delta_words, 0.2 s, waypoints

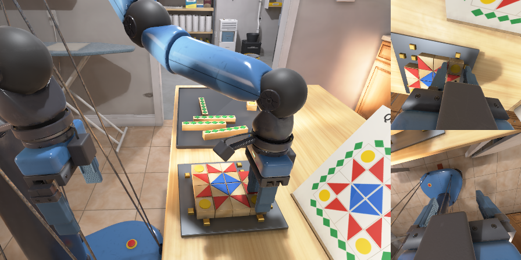R -182 298 271, 10 99 0, 2 0 -100, 94. L 132 362 340, 0 100 0, 10 0 -99, 42. Base. Camera 406, 1 52 85, 100 -1 0

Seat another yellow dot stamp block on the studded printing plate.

R right 0 L right 0 tipaway 0 close 1 B500500500
